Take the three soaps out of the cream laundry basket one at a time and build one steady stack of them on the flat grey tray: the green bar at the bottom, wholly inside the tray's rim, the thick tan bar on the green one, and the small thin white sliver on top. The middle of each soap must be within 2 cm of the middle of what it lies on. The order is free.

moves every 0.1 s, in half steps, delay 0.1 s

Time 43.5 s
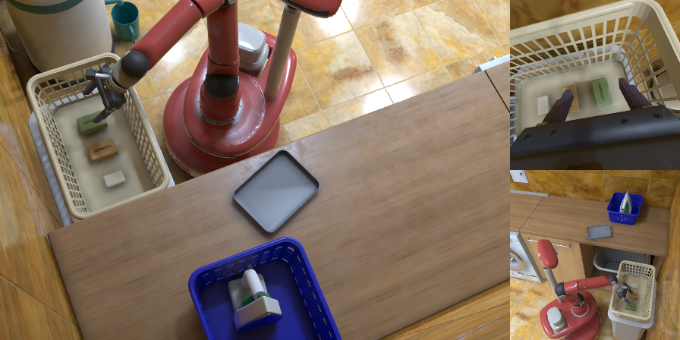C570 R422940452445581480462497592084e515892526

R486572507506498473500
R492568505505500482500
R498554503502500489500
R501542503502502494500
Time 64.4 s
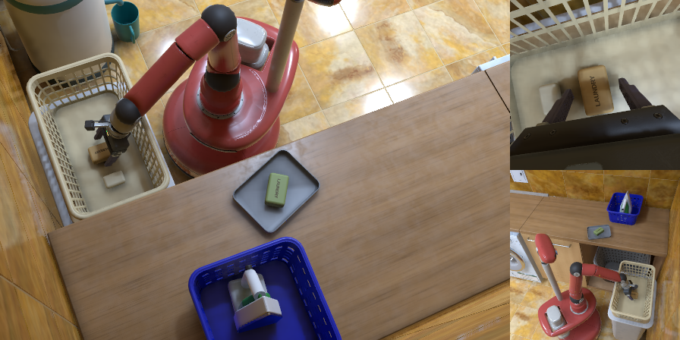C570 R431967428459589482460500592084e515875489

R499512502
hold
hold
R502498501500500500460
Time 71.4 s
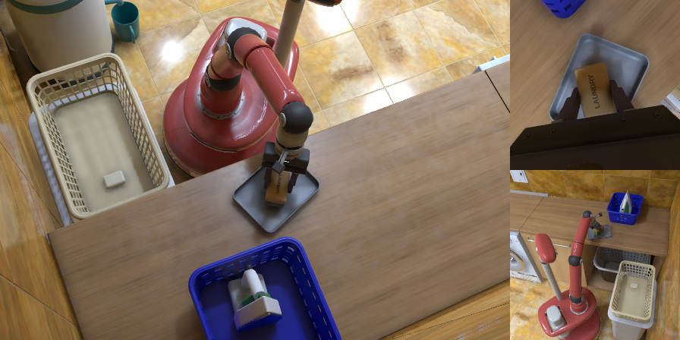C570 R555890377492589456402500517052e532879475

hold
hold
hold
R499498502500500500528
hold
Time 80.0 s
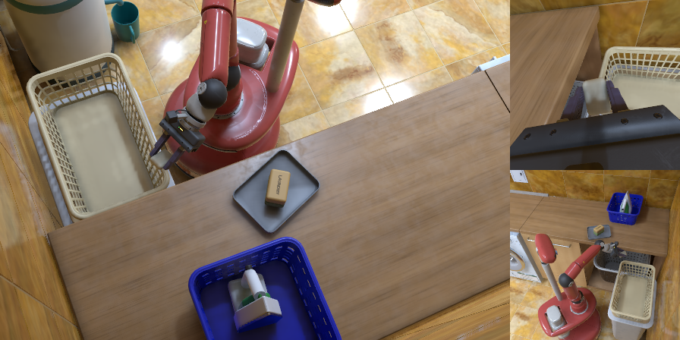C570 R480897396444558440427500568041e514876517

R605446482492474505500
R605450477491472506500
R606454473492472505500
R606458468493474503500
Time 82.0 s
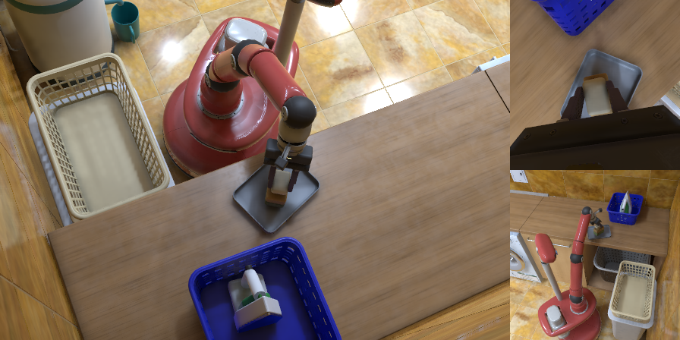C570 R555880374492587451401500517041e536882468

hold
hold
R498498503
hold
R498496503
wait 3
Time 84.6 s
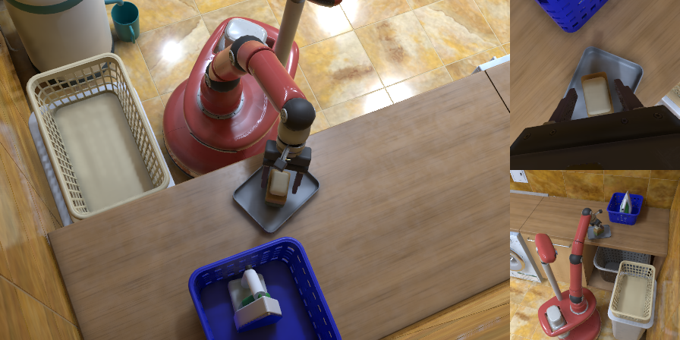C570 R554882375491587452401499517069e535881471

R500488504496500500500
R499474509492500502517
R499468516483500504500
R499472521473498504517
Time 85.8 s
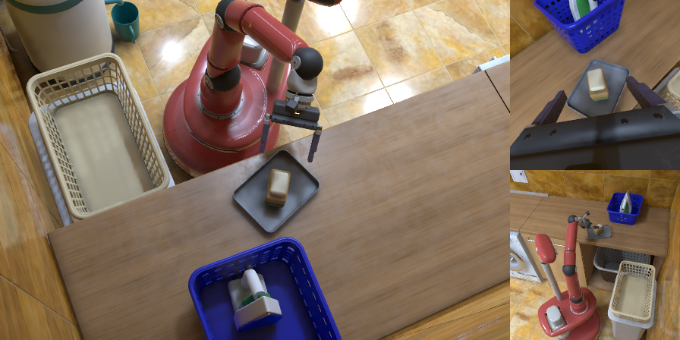C570 R557866391486562423401499517110e524875498

hold
hold
hold
hold
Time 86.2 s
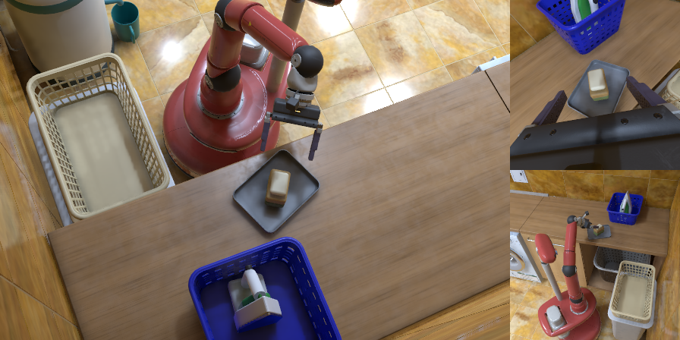C570 R557866391486562423401499517110e524874498

hold
hold
R499500502
hold
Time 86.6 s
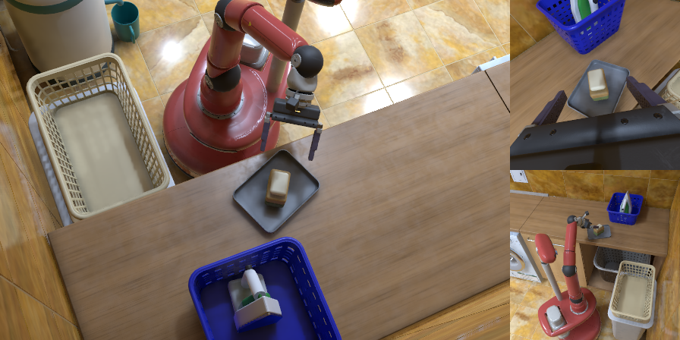C570 R557866391486562423401499517110e524874498

done
